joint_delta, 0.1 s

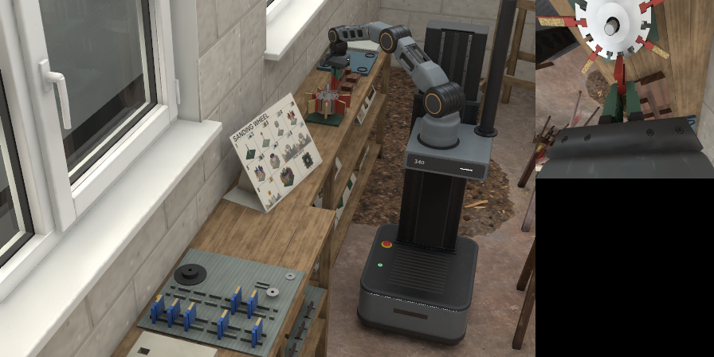R joints 127 55 55 0 69 67, -303 -487 171, -1 -1 -100, -24 -97 1, 9. Torso joints 489. Base. Camera 2524 141 1437, -81 -27 -53, -32 95 0

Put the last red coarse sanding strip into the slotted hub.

R499499503500498501491 B500500500
